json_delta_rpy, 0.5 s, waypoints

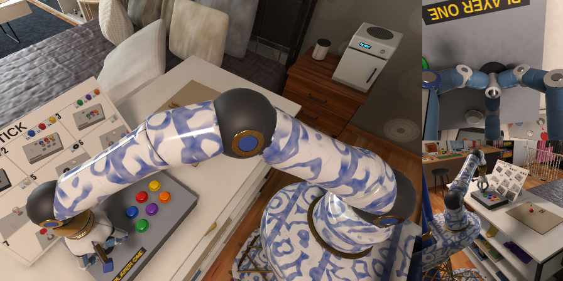R 495 385 878, 0 0 -100, 64 76 0, 11, tips 0 -13 132, 12 7 132, -11 6 132. Base. Camera 205 365 1505, 36 -50 -79, -80 -60 3

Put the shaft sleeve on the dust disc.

{"arm": {"position": {"x": 0.2, "y": 0.3, "z": -3.9}, "rotation": {"roll": 0.1, "pitch": 0.0, "yaw": 0.0}, "grip": 0.16, "thumb": {"thumb_x": 0.0, "thumb_y": -7.7, "thumb_z": 0.2}, "index": {"index_x": 6.6, "index_y": 3.8, "index_z": 0.3}, "middle": {"middle_x": -6.5, "middle_y": 3.8, "middle_z": 0.3}}, "base": {"forward": 0.1, "left": 0.1, "turn_left": 0.0}}
